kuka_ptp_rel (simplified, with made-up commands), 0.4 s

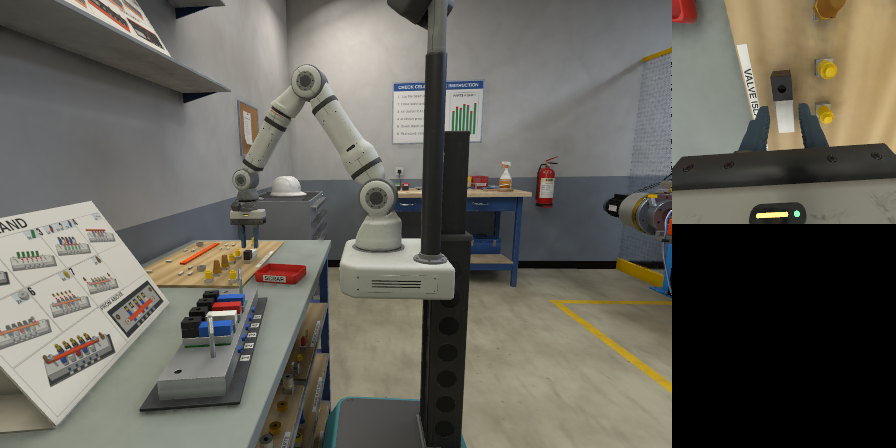R joints 8 26 121 0 33 -98, 500 -59 67, 0 0 -100, 100 0 0, 32. Torso joints 527. Base. Camera 89 1102 347, 9 -98 -18, -100 -9 -2

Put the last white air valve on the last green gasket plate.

PTP_REL {A1 -0.10, A2 3.25, A3 0.42, A4 0.02, A5 -3.69, A6 0.08}
